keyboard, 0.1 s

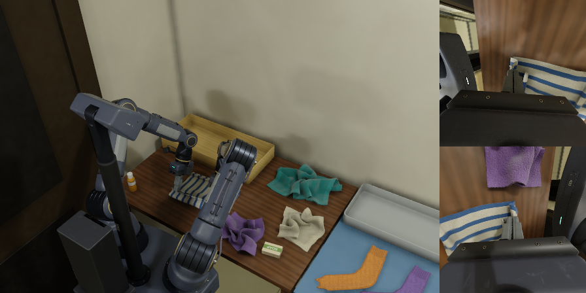R -82 1325 1293, -26 89 -37, -51 -45 -73, 1. L -249 1332 1391, -26 89 -38, 51 46 73, 1. Base. Camera 1376, -3 63 78, 100 5 0

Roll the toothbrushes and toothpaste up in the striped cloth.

R> d3 f4 w4 k1 j1 x1 L> d2 f4 w3 k1 j1 x1
